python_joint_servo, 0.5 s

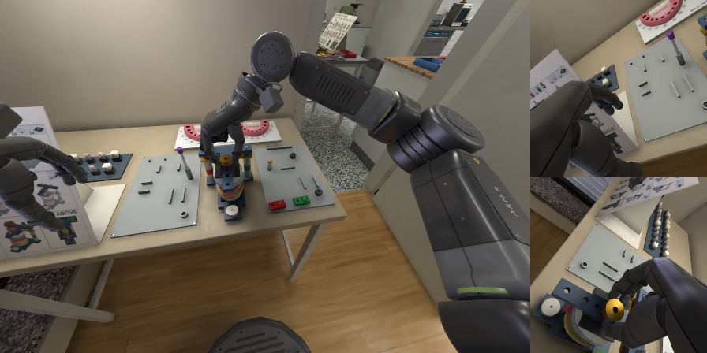R joints 108 27 -76 89 110 -73 -22, 501 0 972, 0 0 -100, 7 100 0, 24, tips 16 27 125, 24 65 126, 6 66 126, -10 40 66, -21 39 59. L joints 147 67 -99 135 90 -92 75, 394 248 1013, 1 0 -100, -99 -17 -1, 74, tips 15 -2 124, 24 -91 126, 7 -92 125, -10 -40 66, -21 -39 59. Torso joints 167. Base. Camera 173 -17 1246, 67 -16 -73, -20 -98 4
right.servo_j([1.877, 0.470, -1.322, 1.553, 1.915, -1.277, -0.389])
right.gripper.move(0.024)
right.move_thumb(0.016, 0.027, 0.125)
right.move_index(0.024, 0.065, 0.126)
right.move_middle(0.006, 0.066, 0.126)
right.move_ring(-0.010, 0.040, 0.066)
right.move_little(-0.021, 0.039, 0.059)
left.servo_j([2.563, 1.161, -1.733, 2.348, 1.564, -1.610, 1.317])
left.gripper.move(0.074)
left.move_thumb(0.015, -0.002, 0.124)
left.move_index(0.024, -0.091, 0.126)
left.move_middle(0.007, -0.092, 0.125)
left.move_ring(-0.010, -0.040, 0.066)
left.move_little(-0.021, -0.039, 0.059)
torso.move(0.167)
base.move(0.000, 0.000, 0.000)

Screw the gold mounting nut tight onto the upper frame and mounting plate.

right.servo_j([1.970, 0.533, -1.426, 1.754, 1.653, -1.152, 0.229])
right.gripper.move(0.007)
right.move_thumb(0.016, 0.038, 0.122)
right.move_index(0.023, 0.059, 0.124)
right.move_middle(0.006, 0.061, 0.124)
right.move_ring(-0.010, 0.040, 0.062)
right.move_little(-0.020, 0.039, 0.056)
left.servo_j([2.564, 1.162, -1.733, 2.348, 1.565, -1.611, 1.317])
left.gripper.move(0.075)
